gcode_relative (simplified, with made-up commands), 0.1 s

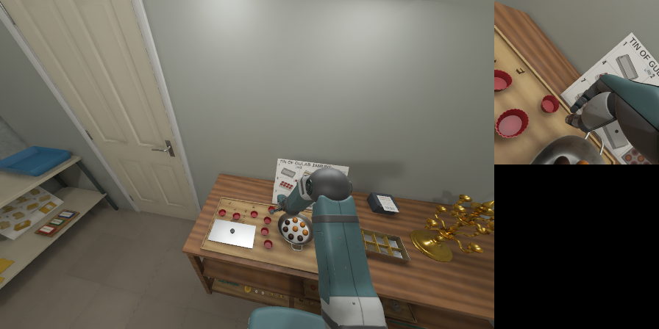R 645 132 89, 12 2 -99, 97 20 12, 0, tips 15 36 124, 16 58 126, 6 43 74. Base. Camera 24 191 890, 76 16 -63, 21 -98 0

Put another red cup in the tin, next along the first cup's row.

G91 G1 X0.8 Y5.7 Z-2.7 A0.0 B0.0 C0.4 S0.0
